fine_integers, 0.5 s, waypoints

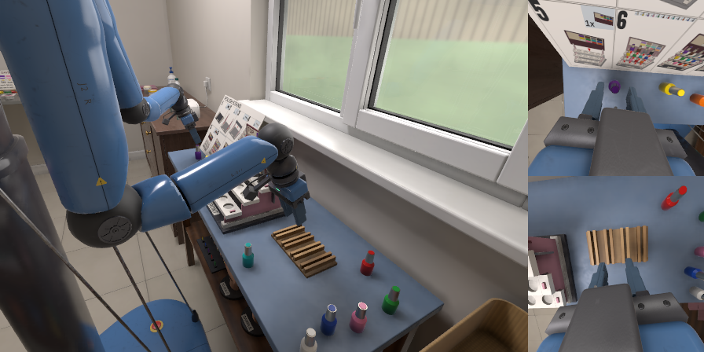R 457 -154 134, 34 4 -94, 11 -99 0, 34. L 406 578 100, 34 -4 -94, -10 -99 0, 42. Base. Camera 112 -607 535, 43 78 -46, 88 -47 3
45675,-15375,13361,-30703,-1675,-5395,3443,40611,57778,9986,30718,-1546,5439,4244,0,0,0

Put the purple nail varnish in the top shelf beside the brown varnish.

45681,-15348,13362,-30699,-1680,-5397,3443,40584,57712,5911,30713,-1541,5422,4244,15,-5,-1
